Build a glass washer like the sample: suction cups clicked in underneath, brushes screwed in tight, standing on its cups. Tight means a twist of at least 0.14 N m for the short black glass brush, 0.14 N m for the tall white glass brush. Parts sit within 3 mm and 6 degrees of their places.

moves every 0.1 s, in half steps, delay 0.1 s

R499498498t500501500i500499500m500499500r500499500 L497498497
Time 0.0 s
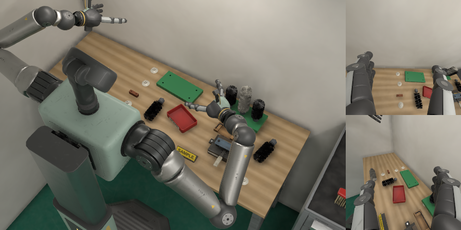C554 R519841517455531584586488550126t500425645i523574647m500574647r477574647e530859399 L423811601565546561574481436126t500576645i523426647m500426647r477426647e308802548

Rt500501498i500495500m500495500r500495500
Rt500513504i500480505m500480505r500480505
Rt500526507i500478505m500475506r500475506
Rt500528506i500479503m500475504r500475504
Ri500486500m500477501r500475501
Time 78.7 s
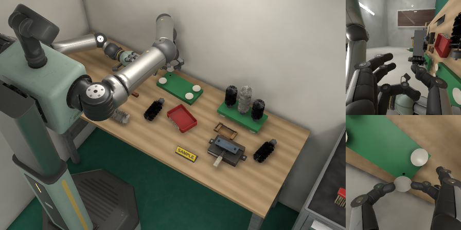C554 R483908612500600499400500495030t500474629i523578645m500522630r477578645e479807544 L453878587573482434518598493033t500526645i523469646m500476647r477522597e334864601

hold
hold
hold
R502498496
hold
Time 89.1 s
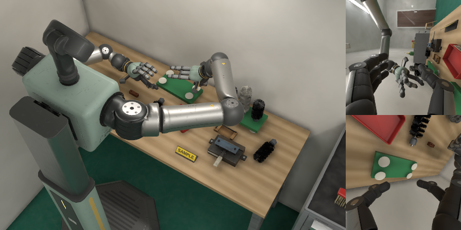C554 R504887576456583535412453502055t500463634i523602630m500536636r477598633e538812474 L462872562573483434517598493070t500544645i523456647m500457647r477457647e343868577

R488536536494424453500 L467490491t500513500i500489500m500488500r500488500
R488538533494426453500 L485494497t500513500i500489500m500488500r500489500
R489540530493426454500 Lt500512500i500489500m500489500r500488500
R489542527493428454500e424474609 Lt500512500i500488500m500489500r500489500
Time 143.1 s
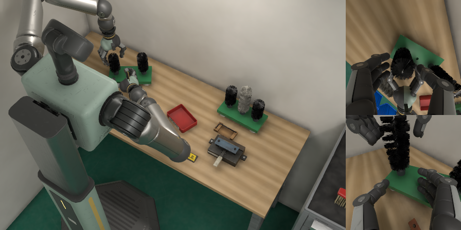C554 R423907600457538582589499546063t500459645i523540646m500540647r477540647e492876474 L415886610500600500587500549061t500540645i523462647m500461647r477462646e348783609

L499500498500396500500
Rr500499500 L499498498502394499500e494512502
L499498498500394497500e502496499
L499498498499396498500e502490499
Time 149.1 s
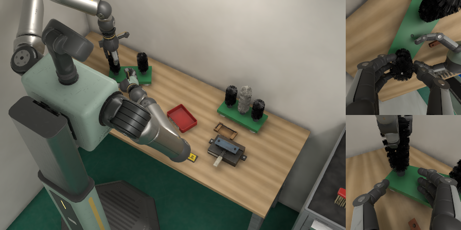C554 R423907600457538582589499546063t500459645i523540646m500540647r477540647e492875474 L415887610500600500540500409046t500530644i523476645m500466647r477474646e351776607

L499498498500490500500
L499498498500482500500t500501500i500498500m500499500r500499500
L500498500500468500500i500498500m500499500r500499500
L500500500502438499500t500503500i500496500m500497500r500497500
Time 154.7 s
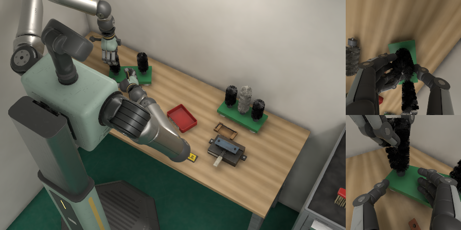C554 R423907600458538582589499546063t500459645i523540646m500540647r477540647e492875474 L414887610500600500534500594046t500531645i523476646m500467647r477475646e350778608

L503500495501608502500
L503498495501608502500e504508502
L503498495500606500500
L502500496500606500500
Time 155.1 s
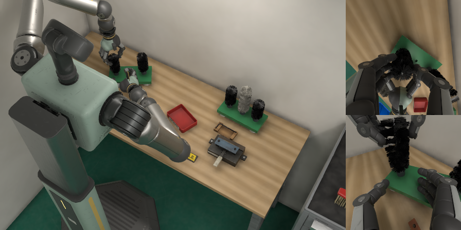C554 R423908600457538582589499546063t500459645i523540646m500540647r477540646e492876474 L415887610500600500591500540046t500530645i523476646m500467647r477475646e350778608

L501500494500608500500e506502501
L501498494501606502500
L499500496501606502500
Rr500500501 L499500496498608501500e497510503
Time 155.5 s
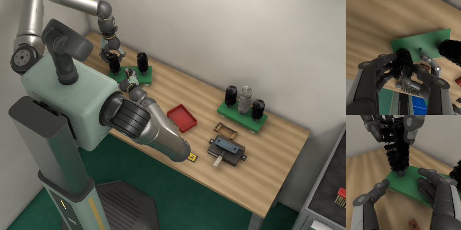C554 R423908600457538582589499546063t500459645i523540646m500540647r477540646e492875474 L415887610500600500593500463046t500530645i523476646m500467647r477475646e350778608

L499498496498608501500
L499498498500600500500
L499500498500562500500
hold
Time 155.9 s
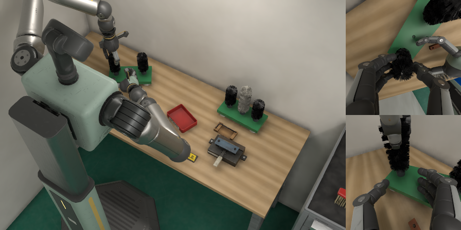C554 R423907600457538582589499546063t500459645i523540646m500540647r477540647e492875474 L415887610500600500543500410046t500530645i523476646m500467647r477474646e350778608

hold
hold
hold
L499498498500498500500t500492498m500509498
L499498498500494500500t500497500m500503500r500501500
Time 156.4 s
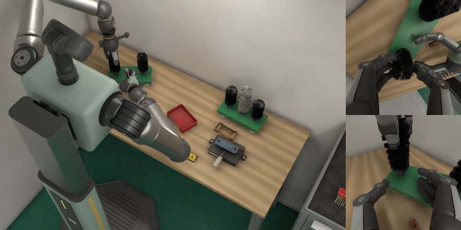C554 R423907600457538582589499547063t500459645i523540646m500540647r477540647e492875474 L415887610500600500540500408046t500530645i523476646m500467647r477474646e350778608

L499498498500492500500t500501500i500499500m500499500r500499500
L499500498500490500500
L499500498500482500500t500501500i500498500m500499500r500499500
L500498500500468500500i500498500m500499500r500499500
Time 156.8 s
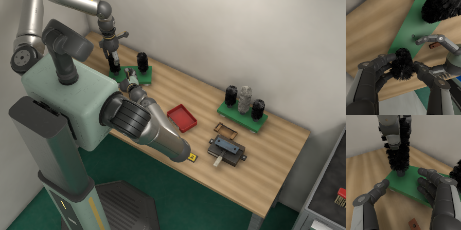C554 R423907600457538582589499546063t500459645i523540646m500540647r477540647e492875474 L415887610500600500546500411049t500532645i523475646m500465647r477473646e350778608

L500498500500438500500t500503500i500496500m500497500r500497500
L502500499502410499500t500507500i500490500m500494500r500491500
L502500499502396499500t500510499i500488500m500493499r500490500
L499500498500394500500t500507499m500496499r500492500e500514503
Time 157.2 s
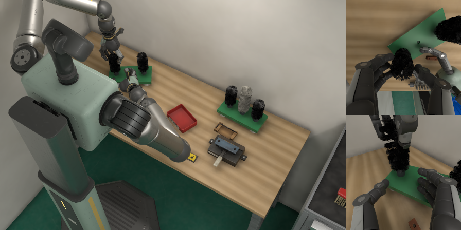C554 R423907600457538582589499546063t500459645i523540646m500540647r477540647e492875474 L415887610500600500584500446057t500536645i523469646m500461647r477468646e349780608

L499500498500392500500t500503500m500499499
L502498499502392499500m500502500
L500498500502392499500
L500498500499394498500m500502500r500499500e498510501
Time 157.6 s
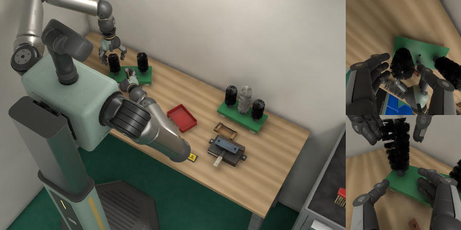C554 R423907600457538582589499546063t500459645i523540646m500540647r477540647e492875474 L415887610500600500597500524063t500540645i523462646m500460646r477463646e348784609

L499500498499394498500
L499500498500394500500
L499500498500394500500e501510502
L500498500502394499500e504492499
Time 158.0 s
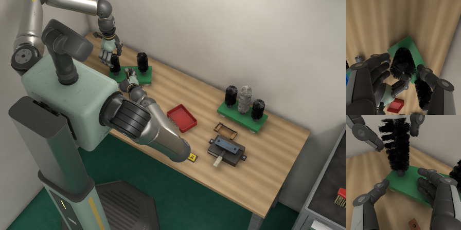C554 R423907600457538582589499546063t500459645i523540646m500540647r477540647e492875474 L415887610500600500551500586062t500540645i523462646m500461646r477462646e347787609

Rr500500499 L499498498502394499500
L497498497500392500500
L499498498500392500500e503496500
Rr500500501 L500500500500394500500e507486499
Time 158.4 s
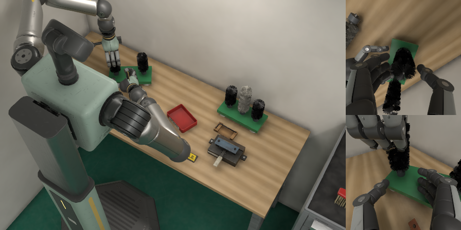C554 R423908600457538582588499547063t500459645i523540646m500540647r477540646e492876474 L414887610500600500473500596062t500540645i523462646m500461646r477462646e346788609

L500498497502394499500
L500498497502394499500
L500500497499394498500e500496500
L499500498499394498500e504490499
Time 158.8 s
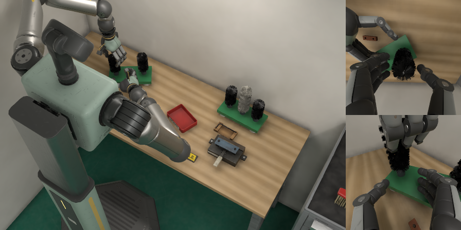C554 R423908600457538582588499547063t500459645i523540646m500540647r477540646e492875474 L414887610500600500412500548062t500540645i523462646m500461646r477462646e346788609

L500498497500394500500
L500498497500392500500e501510502
L500498497502392499500e504494499
L500498497502394499500e504492499
